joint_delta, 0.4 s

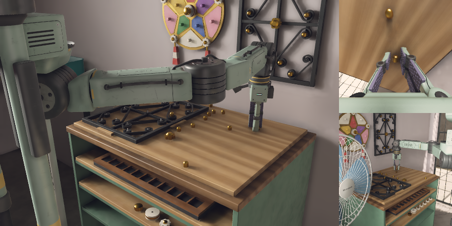R joints 54 93 -90 66 93 -91 72, 824 -231 36, 0 0 -100, 87 50 0, 24. Torso joints 621. Base. Camera -136 -697 477, 70 62 -36, 66 -75 -2

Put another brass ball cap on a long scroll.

R500499500500499501500484
